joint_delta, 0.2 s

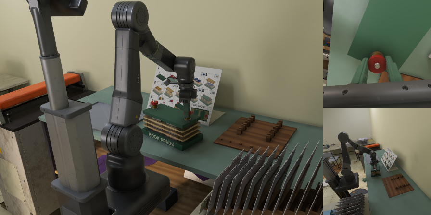R joints -5 23 101 0 56 73, 457 -29 157, 0 0 -100, 93 38 0, 33. Torso joints 477. Base. Camera -685 -765 760, 73 56 -39, 59 -81 -7

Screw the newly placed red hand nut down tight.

R501501498501502768468 B500500500
